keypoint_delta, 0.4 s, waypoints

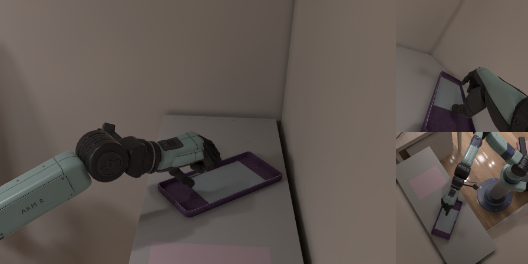R 21 562 863, 49 81 31, 73 -58 35, 37, tips 15 11 125, 15 82 126, 6 43 74, -10 41 65, -22 39 59. Camera 1666, 1 48 88, 100 -2 0

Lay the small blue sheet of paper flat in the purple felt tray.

R495421497473511482486519490t500499500i500502499m500500499r500499501l500500500
